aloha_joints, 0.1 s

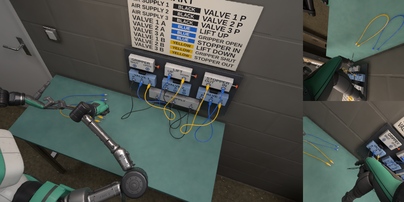R joints 112 57 -72 121 77 -93 59, 484 -159 240, -1 -1 -100, 100 6 -1, 72, tips 15 -12 123, 15 106 124, 6 43 74, -10 40 66, -21 39 59. L joints 89 73 -59 132 88 -45 -126, 518 104 269, 89 -45 3, 24 53 81, 96, tips 15 12 123, 24 -103 125, 6 -105 126, -10 -40 66, -22 -39 60. Torso joints 181. Base. Camera 61 -588 1104, 56 21 -80, 34 -94 -1
[1.549, 1.271, -1.038, 2.306, 1.529, -0.777, -2.198, 1.00, 0.015, 0.012, 0.123, 0.024, -0.103, 0.125, 0.006, -0.105, 0.126, -0.010, -0.040, 0.066, -0.022, -0.039, 0.060, 1.962, 1.001, -1.249, 2.119, 1.348, -1.615, 1.024, 0.75, 0.015, -0.012, 0.123, 0.015, 0.106, 0.124, 0.006, 0.043, 0.074, -0.010, 0.040, 0.066, -0.021, 0.039, 0.059, 0.181, 0.000, 0.000, 0.000]

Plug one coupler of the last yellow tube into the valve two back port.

[1.543, 1.228, -1.043, 2.238, 1.536, -0.783, -2.242, 0.89, 0.015, 0.003, 0.124, 0.024, -0.095, 0.125, 0.006, -0.094, 0.125, -0.010, -0.040, 0.066, -0.021, -0.039, 0.060, 1.930, 0.985, -1.270, 2.119, 1.307, -1.589, 1.041, 0.59, 0.015, 0.002, 0.125, 0.015, 0.097, 0.126, 0.007, 0.043, 0.074, -0.010, 0.040, 0.066, -0.021, 0.039, 0.059, 0.181, 0.000, 0.000, 0.000]
